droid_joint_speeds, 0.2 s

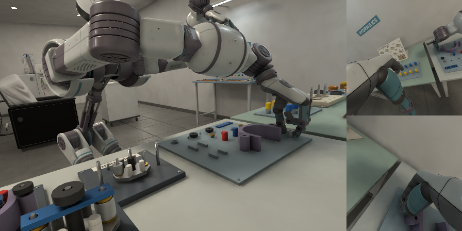R joints 132 18 -105 83 -119 77 -88, 896 32 24, 0 0 -100, 94 -34 0, 8, tips 21 37 153, 24 76 155, 9 54 92. L joints 123 78 -43 125 90 -102 44, 539 380 347, 0 0 -100, -100 0 0, 119, tips 22 14 152, 30 -130 154, 6 -130 154. Torso joints 333. Camera 941 -677 241, -55 80 -23, 83 55 -7

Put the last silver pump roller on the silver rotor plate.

[0.00, 0.00, 0.00, 0.00, 0.00, 0.00, 0.00, 1.00, 0.005, 0.037, -0.010, 0.006, -0.030, -0.006, 0.002, -0.002, -0.017, 0.00, 0.00, 0.00, 0.00, 0.00, 0.00, 0.00, 0.00, 0.000, 0.000, 0.000, 0.000, 0.000, 0.000, 0.000, 0.000, 0.000, 0.000]
